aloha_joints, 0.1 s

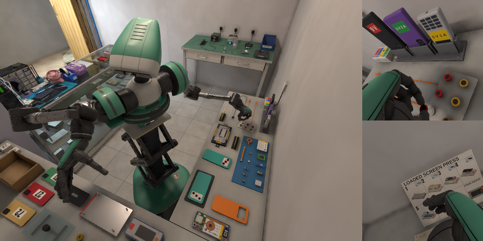R joints 69 113 -31 139 68 -89 149, 382 -433 408, 84 2 -55, -9 -98 -17, 96, tips 15 -12 123, 21 106 124, 4 106 125, -13 107 122, -28 104 102. L joints -12 39 26 115 12 -91 59, 366 542 34, 0 0 -100, -39 -92 0, 3, tips 18 -33 107, 19 -58 109, 6 -43 64, -10 -41 57, -21 -40 52. Torso joints 297. Base. Camera 764 -399 893, -55 49 -68, 68 74 -2
[-0.206, 0.682, 0.456, 2.003, 0.211, -1.589, 1.021, 0.03, 0.018, -0.033, 0.107, 0.019, -0.058, 0.109, 0.006, -0.043, 0.064, -0.010, -0.041, 0.057, -0.021, -0.040, 0.052, 1.205, 1.965, -0.544, 2.434, 1.186, -1.554, 2.601, 1.00, 0.015, -0.012, 0.123, 0.021, 0.106, 0.124, 0.004, 0.106, 0.125, -0.013, 0.107, 0.122, -0.028, 0.104, 0.102, 0.297, 0.000, 0.000, 0.000]

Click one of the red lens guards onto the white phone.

[-0.200, 0.685, 0.446, 2.011, 0.201, -1.598, 1.028, 0.00, 0.019, -0.039, 0.103, 0.020, -0.049, 0.104, 0.006, -0.045, 0.063, -0.011, -0.042, 0.056, -0.021, -0.041, 0.051, 1.205, 1.965, -0.544, 2.434, 1.186, -1.553, 2.601, 1.00, 0.015, -0.012, 0.123, 0.021, 0.106, 0.124, 0.004, 0.106, 0.125, -0.013, 0.107, 0.122, -0.028, 0.104, 0.102, 0.297, 0.000, 0.000, 0.000]
